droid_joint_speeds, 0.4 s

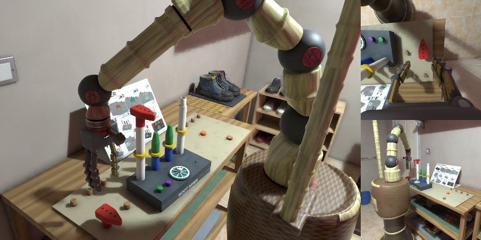R joints -44 17 30 85 0 50 42, 462 409 203, -1 -2 -100, -3 100 -2, 64. Torso joints 252. Camera -84 816 741, 51 -73 -45, -80 -60 6

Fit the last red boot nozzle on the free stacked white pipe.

[-0.03, 0.21, 0.12, -0.06, 0.00, -0.29, 0.01, 0.51, 0.000]
